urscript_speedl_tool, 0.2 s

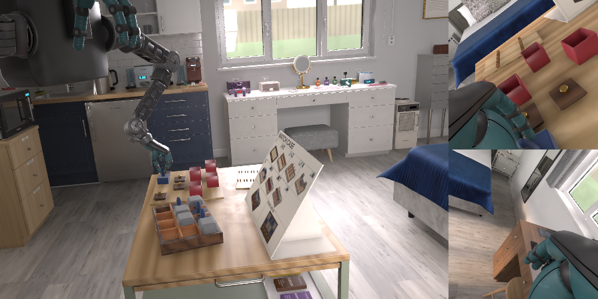R -192 -17 625, 0 100 0, 91 0 -41, 96, tips 15 -12 123, 21 106 124, 4 106 125, -13 107 122. L -312 519 1558, -1 100 -1, -100 -1 -8, 9, tips 15 -34 125, 24 -57 126, 6 -59 125, -10 -40 65. Base. Camera 590, -2 28 96, 100 7 0

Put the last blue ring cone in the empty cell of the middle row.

speedl(in_tool([0.000, 0.000, 0.000, 0.00, 0.00, 0.00]), a=5) # right
rq_move(0) # right
set_thumb([0.000, 0.000, 0.000]) # right
set_index([0.000, 0.000, 0.000]) # right
set_middle([0.000, 0.000, 0.000]) # right
set_ring([0.000, 0.000, 0.000]) # right
speedl(in_tool([0.001, 0.001, -0.065, 0.00, 0.00, 0.00]), a=5) # left
rq_move(255) # left
set_thumb([0.000, 0.000, 0.000]) # left
set_index([0.000, 0.000, 0.000]) # left
set_middle([0.000, 0.000, 0.000]) # left
set_ring([0.000, 0.000, -0.006]) # left
set_base([0.000, 0.000, 0.00])
